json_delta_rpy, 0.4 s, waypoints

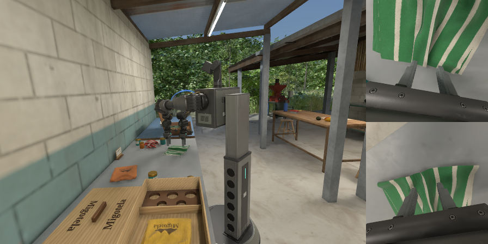R 442 0 69, 2 1 -100, -48 88 0, 43. L 578 74 69, -3 -1 -100, -48 88 0, 43. Base. Camera -690 1132 602, 69 -70 -19, -71 -70 -5

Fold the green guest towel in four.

{"right": {"position": {"x": 1.3, "y": -5.1, "z": 30.8}, "rotation": {"roll": 0.6, "pitch": -1.0, "yaw": 0.0}, "grip": 0.36}, "left": {"position": {"x": 3.8, "y": -3.3, "z": 30.6}, "rotation": {"roll": -0.5, "pitch": 1.0, "yaw": -0.5}, "grip": 0.36}, "base": {"forward": 0.1, "left": 0.0, "turn_left": 0.0}}
